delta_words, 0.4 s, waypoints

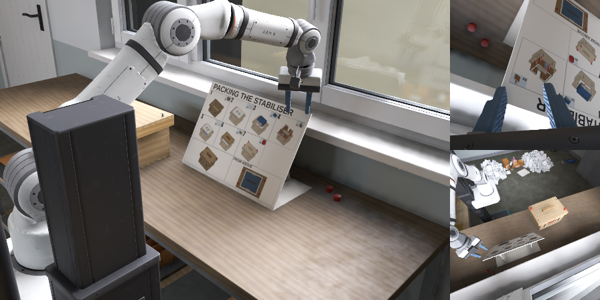R 207 468 1240, 5 96 29, -98 0 20, 42. Base. Camera 758, 0 44 90, 100 -1 0

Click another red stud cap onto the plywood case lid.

R right 94 down 18 near 24 cw 6 B500500500
